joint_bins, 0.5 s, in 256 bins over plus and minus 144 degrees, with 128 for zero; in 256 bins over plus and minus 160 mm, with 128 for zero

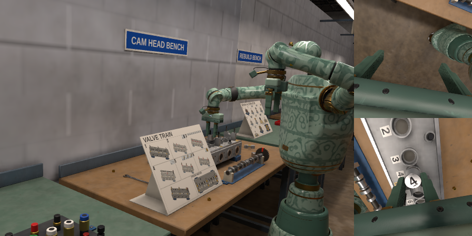R joints 85 33 -84 92 -135 111 -23, 505 -158 175, 1 0 -100, 71 -71 1, 31. L joints 131 65 -104 102 -120 132 -51, 425 364 388, 0 0 -100, -64 -77 0, 110. Torso joints 368. Base. Camera 980 1487 534, -17 -97 -16, -99 16 6

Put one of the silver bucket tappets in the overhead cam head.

126 129 128 129 127 126 129 0 128 128 128 128 128 128 128 255 128 128 128 128
